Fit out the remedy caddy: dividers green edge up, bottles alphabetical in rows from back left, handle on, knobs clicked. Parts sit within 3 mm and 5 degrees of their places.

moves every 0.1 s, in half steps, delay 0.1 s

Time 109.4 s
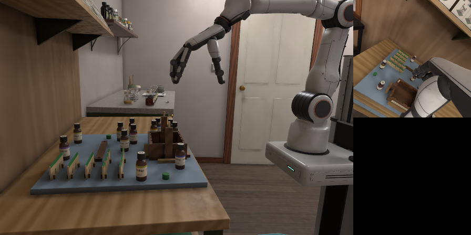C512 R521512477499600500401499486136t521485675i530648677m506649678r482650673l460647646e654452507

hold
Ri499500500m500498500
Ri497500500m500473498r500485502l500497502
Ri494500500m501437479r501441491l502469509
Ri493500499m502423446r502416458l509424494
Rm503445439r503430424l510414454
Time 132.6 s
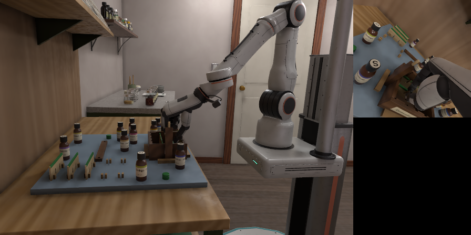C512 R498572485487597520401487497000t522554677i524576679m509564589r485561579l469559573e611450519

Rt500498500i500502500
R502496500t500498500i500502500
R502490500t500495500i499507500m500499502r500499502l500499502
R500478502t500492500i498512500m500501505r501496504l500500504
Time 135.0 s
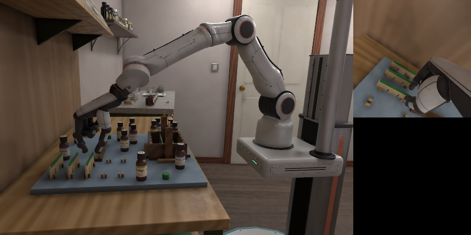C512 R432569450494600499400494495008t522545677i523587678m509561605r486557593l470555585e557469496

hold
R502498502500500502500
hold
R502504502t500505500i500496500
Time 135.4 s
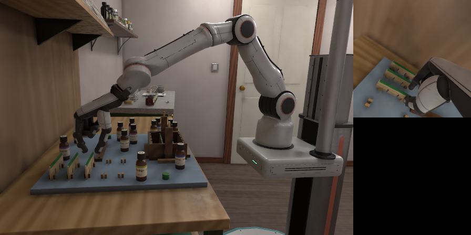C512 R432569450492600499400492495007t522545677i523587678m508561605r486557593l470555585e558469496

R502516502
R502524500t500505500i500496500
R502522500t499504500i500496500
R502514502t499504500i500496500
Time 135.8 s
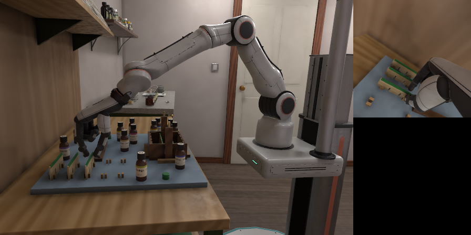C512 R432574450492600499400492495000t522551677i523582678m508561605r486557593l470555585e556470496

Rt500504500i500496500m501500500
Rt500505500i500496500
Rt500505500i500496500
Rt500500499i500495500
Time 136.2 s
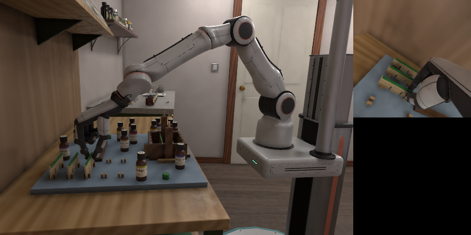C512 R432575450492600499400492495000t521556677i523578679m509561605r486557593l470555585e556470496

Rt501505498i501495498m500500499l500500499
Rt501511496i502489496m500500496r500500496l500501497
R502496502t502518494i503486494m500499495l501501496
R502484502m500500495r500500496l501501496
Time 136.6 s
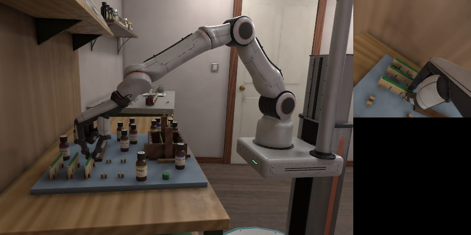C512 R432575450492600499400492495000t521557676i524576678m509561602r486557590l470556582e556470496

R502468502m500500495r500500496l501501496
R508444504500496500500i502485494m500500495r500500496
R516416509498486500500m500500496r500501496l500501497
R525406517498478500500m500500496r500501496l500501497
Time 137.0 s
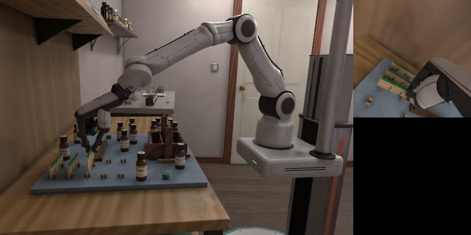C512 R433564451492600498401492490000t521557676i524576678m509561596r486557586l470557577e561467498

R535418524498470498500m500500496r500501496l500501497
R539432526498466496500m500500496r500501496l500501497
R539436528498464496500
R543438528498462496500m500502498r499502498l500501498
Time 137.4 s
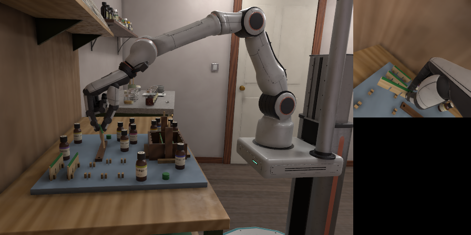C512 R441548456493600497406493467000t521557676i524576678m509562591r486559581l469559574e570460505

R545442528496462496500
R545442528496460496500
R547448530496458494500m500501499r500502499
R554458535496452494500
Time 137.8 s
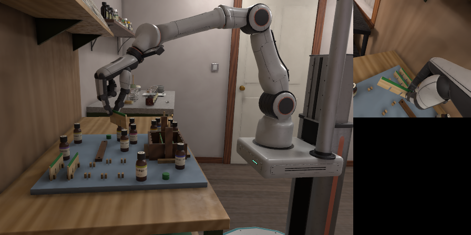C512 R450536461496600494419494441000t521557676i524576678m509564590r486560580l469559573e576456511

R560468539496446494500
R564482541496442494500
R568494543496436494500
R574516546496432492500
